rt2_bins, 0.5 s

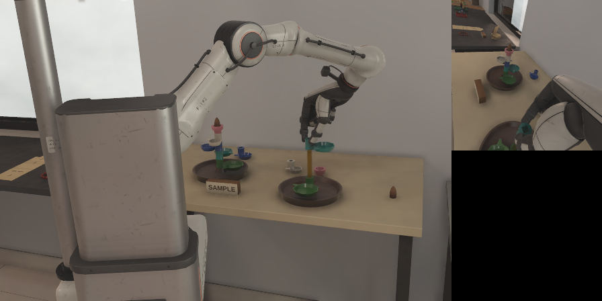R 469 -423 192, -13 30 -94, 92 39 0, 8, tips 21 45 176, 22 85 178, 10 64 89, -15 61 79, -31 59 72. Camera -998 -198 668, 95 2 -32, 0 -100 -6

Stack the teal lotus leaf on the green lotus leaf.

0 128 128 99 128 128 128 255 129 128 128 128 128 128 128 128 128 128 128 128 128 128 128
